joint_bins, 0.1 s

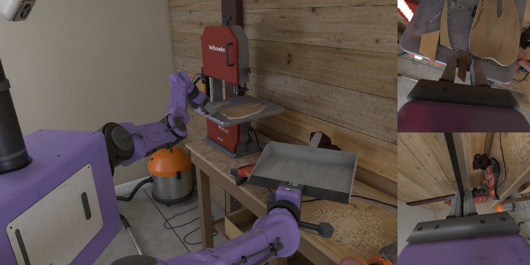R joints 86 -23 66 47 75 -25 129, 506 381 271, 17 99 -2, -1 -1 -100, 8. L joints 31 69 -85 45 -36 97 -78, 113 958 268, 39 55 -74, 82 -58 0, 34. Torso joints 791. Camera 518 -371 714, -31 88 -37, 95 30 -7

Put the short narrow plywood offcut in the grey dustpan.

128 128 128 128 128 128 128 3 128 129 128 127 128 127 128 92 128
